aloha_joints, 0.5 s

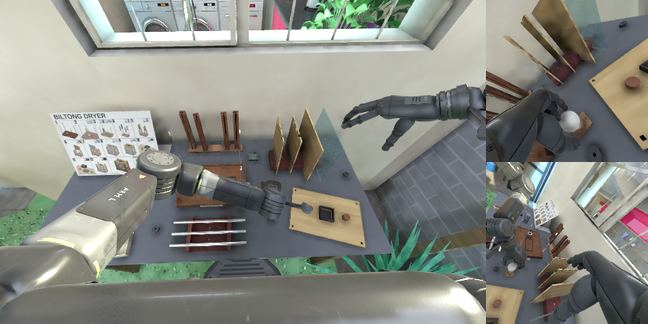R joints 109 91 -102 111 123 -57 -43, 385 -346 374, 12 17 -98, 56 80 21, 96, tips 15 -12 123, 21 106 124, 4 106 125, -13 107 122, -28 104 102. L joints 62 -1 -110 92 22 -76 98, 348 -131 60, 0 0 -100, -97 25 0, 38, tips 15 -10 125, 15 -83 125, 6 -44 74, -10 -40 66, -22 -39 59. Torso joints 368. Base. Head -2 54. Camera 66 -6 711, 59 -2 -81, -3 -100 0
[1.083, -0.022, -1.922, 1.603, 0.378, -1.323, 1.714, 0.40, 0.015, -0.010, 0.125, 0.015, -0.083, 0.125, 0.006, -0.044, 0.074, -0.010, -0.040, 0.066, -0.022, -0.039, 0.059, 1.894, 1.589, -1.772, 1.930, 2.150, -1.002, -0.754, 1.00, 0.015, -0.012, 0.123, 0.021, 0.106, 0.124, 0.004, 0.106, 0.125, -0.013, 0.107, 0.122, -0.028, 0.104, 0.102, 0.368, 0.000, 0.000, 0.000, -0.034, 0.941]

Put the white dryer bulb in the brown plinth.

[1.083, -0.022, -1.922, 1.604, 0.378, -1.323, 1.714, 0.26, 0.015, -0.019, 0.125, 0.015, -0.073, 0.125, 0.006, -0.044, 0.075, -0.010, -0.040, 0.066, -0.020, -0.039, 0.059, 1.894, 1.588, -1.772, 1.930, 2.150, -1.002, -0.754, 1.00, 0.015, -0.012, 0.123, 0.021, 0.106, 0.124, 0.004, 0.106, 0.125, -0.013, 0.107, 0.122, -0.028, 0.104, 0.102, 0.368, 0.000, 0.000, 0.000, -0.035, 0.941]
